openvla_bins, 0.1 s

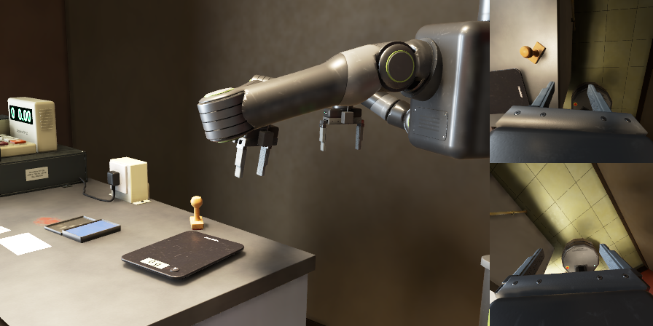R 303 -53 1666, -1 98 20, 96 -5 27, 110. L 14 22 1337, -15 96 25, 74 -5 67, 65. Camera 1318, 1 -98 -20

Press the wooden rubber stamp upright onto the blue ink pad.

128 128 128 128 128 128 255 122 129 127 132 114 130 150
